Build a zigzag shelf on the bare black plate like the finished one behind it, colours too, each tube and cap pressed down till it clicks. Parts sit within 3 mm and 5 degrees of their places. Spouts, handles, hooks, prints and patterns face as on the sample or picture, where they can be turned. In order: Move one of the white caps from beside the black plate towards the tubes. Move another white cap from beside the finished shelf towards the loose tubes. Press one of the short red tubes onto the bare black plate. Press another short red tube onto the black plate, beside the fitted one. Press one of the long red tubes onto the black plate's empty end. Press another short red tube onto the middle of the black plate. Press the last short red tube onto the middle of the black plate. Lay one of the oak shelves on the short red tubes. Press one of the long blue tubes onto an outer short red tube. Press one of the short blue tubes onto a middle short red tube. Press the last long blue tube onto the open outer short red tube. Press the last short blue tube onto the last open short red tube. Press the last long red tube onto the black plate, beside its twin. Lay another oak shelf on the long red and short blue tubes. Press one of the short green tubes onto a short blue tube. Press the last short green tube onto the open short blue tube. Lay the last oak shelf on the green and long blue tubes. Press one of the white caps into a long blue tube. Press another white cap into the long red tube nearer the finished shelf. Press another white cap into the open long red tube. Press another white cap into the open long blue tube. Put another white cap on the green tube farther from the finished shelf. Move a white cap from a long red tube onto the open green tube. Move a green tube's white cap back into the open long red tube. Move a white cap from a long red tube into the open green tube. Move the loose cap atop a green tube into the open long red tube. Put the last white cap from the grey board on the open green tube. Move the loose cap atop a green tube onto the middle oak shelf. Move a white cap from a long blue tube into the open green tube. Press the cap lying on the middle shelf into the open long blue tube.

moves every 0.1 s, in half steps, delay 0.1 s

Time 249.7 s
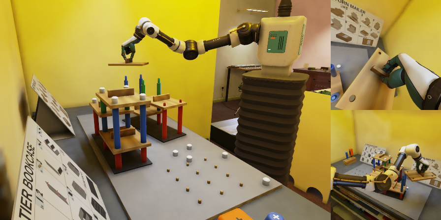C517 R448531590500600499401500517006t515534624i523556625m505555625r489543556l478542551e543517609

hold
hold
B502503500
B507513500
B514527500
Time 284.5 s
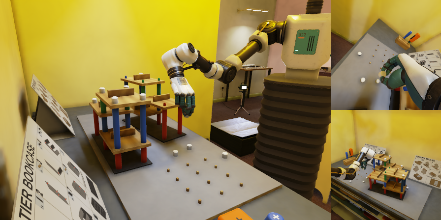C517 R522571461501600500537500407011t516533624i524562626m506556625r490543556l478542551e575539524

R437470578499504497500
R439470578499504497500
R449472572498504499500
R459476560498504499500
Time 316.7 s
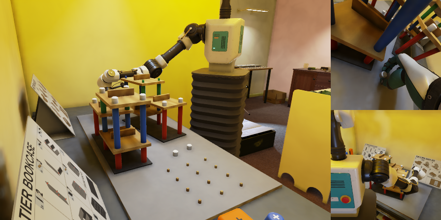C517 R433609543500600500548500412020t515529624i523565625m506565625r490540566l478539559e484546605

R502496501t500504500i500496500m500496500
Rt500499500i500496500m500501500
Rt501509497i500497499m500497498r500500499
Rt502519493i499493497m500492496r500500497l501501498
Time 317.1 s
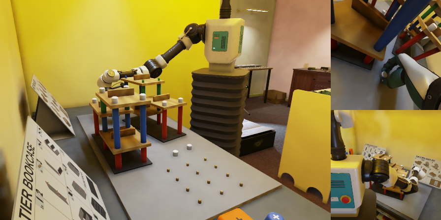C517 R432609543500600500548500412016t515530625i524561626m506563625r490540566l478539559e484546604

Rt502520493l501501497
Rt502517494i498492497r500500497
Rt502516495r500500497l501501498
Ri498491497m499492497r500500497l501501498
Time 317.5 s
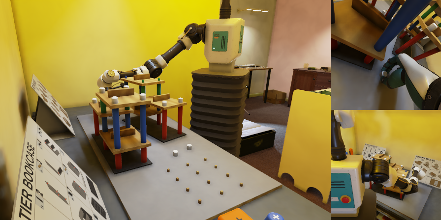C517 R432610543500600500548500412013t515534624i524562625m507562624r490540562l479540556e484546604

Rt502517494r500500497l500500498
Rr500501497l500500498
R504494502t502518494i499490497m500492497l500500498
R504486500r500501497l500501498
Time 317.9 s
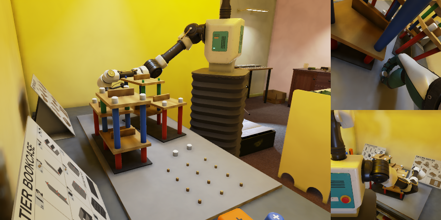C517 R432610543500600500548500412013t515534624i523562625m506561624r490541559l479540554e484546604

R504476502t502519494m500491497l500501498
R502462501t502519493i498489496m500491496r500501498
R497448501502504501500t502520493
R489428503502508501500r499502499
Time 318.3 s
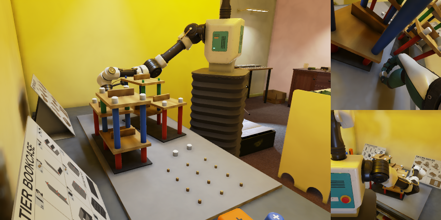C517 R432604543500600500548500412012t515534624i524562625m506561625r490542556l478541551e483546607

R482414504500512500500t502521492m499490496
R472406506500516500500
R465402506501520498500t502522492i498488496
R462402507501522498500
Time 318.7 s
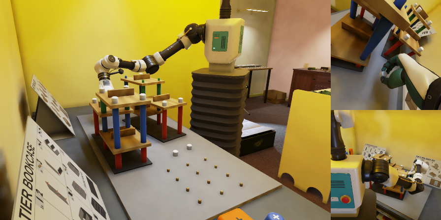C517 R427587544500600501539501408012t515534624i524562625m506561625r490543556l478541551e479541612

R462404507500524500500t503522491m500489495
R463404510502526501500i497488496
R463402510502526501500
R463402510500526500500
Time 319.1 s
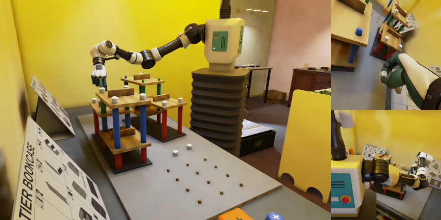C517 R418567546501600502521502402012t515534624i524562625m506561625r490543556l478541551e474532614

R464404513499526502500
R465404515499526502500
R468406515497526501500
R470416514496524503500
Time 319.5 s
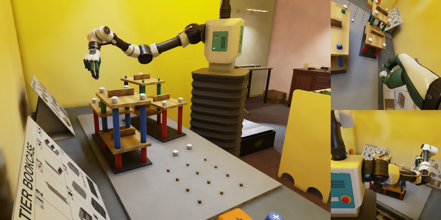C517 R410547548500600501502501400012t515534624i524562625m506561625r490543556l478541551e470524614

R478430511496520503500
R486450509499514502500
R493468505499510502500
R499484502
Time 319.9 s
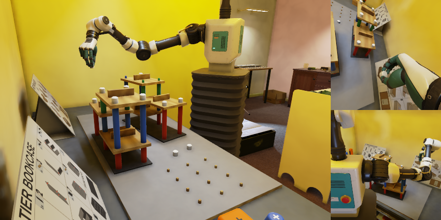C517 R405534550499600499489499401012t515534624i524562625m506561625r490543556l478541551e468518612

hold
hold
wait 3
R505496503
hold
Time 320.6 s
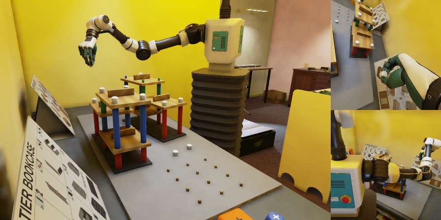C517 R405533550499600499488499401012t515534624i524562625m506561625r490543556l478541551e468518612

Rt502521492i498487495
hold
hold
B500503499
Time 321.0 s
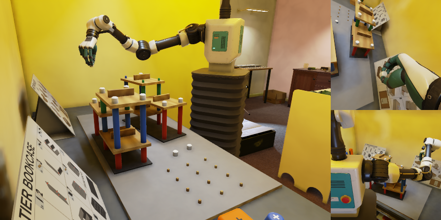C517 R405533551499600499488499401012t515534624i524562625m506561625r490543556l478541551e468518613

B500510497
R507496499 B500520495
B500532492
B501541489
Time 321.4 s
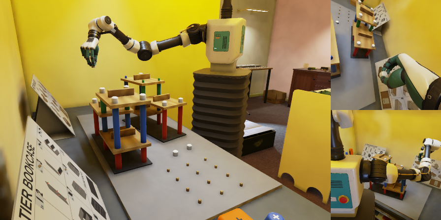C517 R409534550499600499487499401012t515534624i524562625m506561625r490543556l478541551e472518612

B501549487
B501557485
B501562484
B501565483
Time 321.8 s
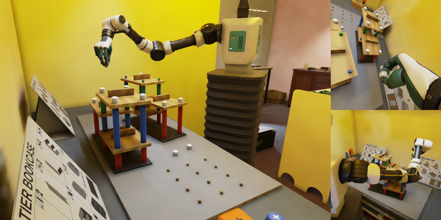C517 R428533547499600499483499402012t515534624i524562625m506561625r490543556l478541551e491518607

B501564483
B501565482
B501562483
B501558485
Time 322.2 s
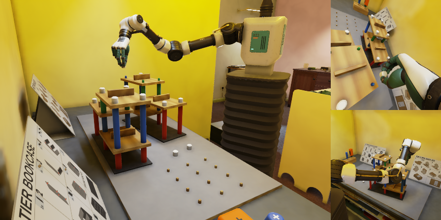C517 R452533542499600499477499403012t515534624i524562625m506561625r490543556l478541551e518518599

B501552486
B501545488
B501536490
B500526493
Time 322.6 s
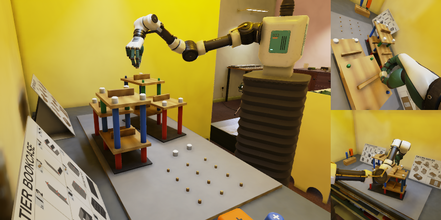C517 R469533537498600499473499404012t515534624i524562625m506561625r490543556l478541551e538518591

B500515496
hold
hold
hold
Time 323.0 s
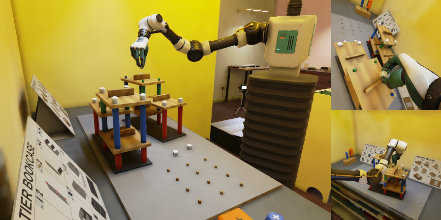C517 R473533536498600499472499404012t515534624i524562625m506561625r490543556l478541551e545518588

hold
hold
hold
hold
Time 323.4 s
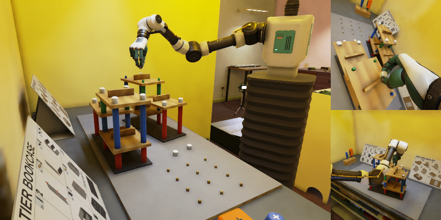C517 R473533536499600499472499404012t515534624i524562625m506561625r490543556l478541551e545518588

hold
hold
R499498502500504500500
R495500504500508500500
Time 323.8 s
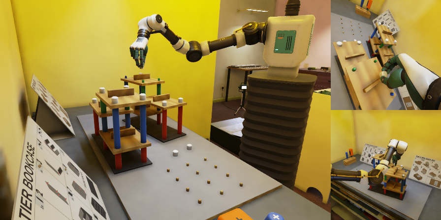C517 R473533537499600499472499404012t515534624i524562625m506561625r490543556l478541551e545518588

R489502508501514498500
R482504513501522498500
R474506516501530498500t501521492i498487495
R468510522501534498500
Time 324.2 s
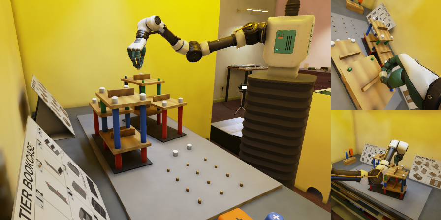C517 R469535538500600499460499408012t515534624i524562625m506561625r490543556l478541551e545518587

R466512523500536500500
R466512521502536501500
R466512521502536501500
R469510520499536502500
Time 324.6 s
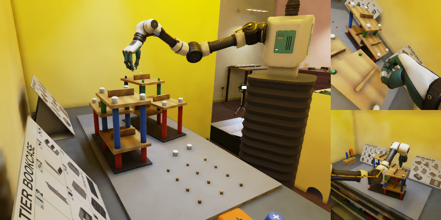C517 R461538543501600500437501422012t514534624i524561625m506561625r490543556l478541551e545519585

R470510523499536502500
R470512523499536502500
R475510518499532502500
R481508515497526501500
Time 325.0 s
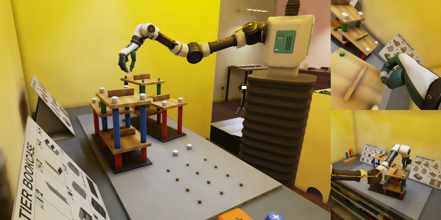C517 R453541547500600499419499441012t514534624i524561625m506561625r490543556l478541551e545520583

R487504511498518499500
R494502508500512500500
hold
Rt504521492i497487495
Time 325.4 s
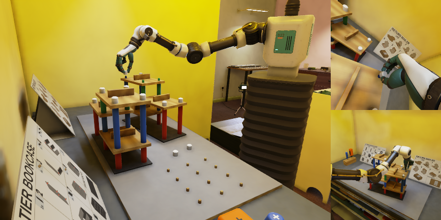C517 R450543549500600498412499452012t514534624i524561625m506561625r490543556l478541551e545520580

hold
hold
hold
R506498501503500504500
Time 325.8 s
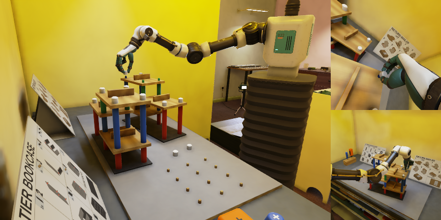C517 R450543549500600498412499452012t515534624i523561625m506561624r490543556l478541551e545520580

R507502499506500505500
R507508499
R507512499
R505512503
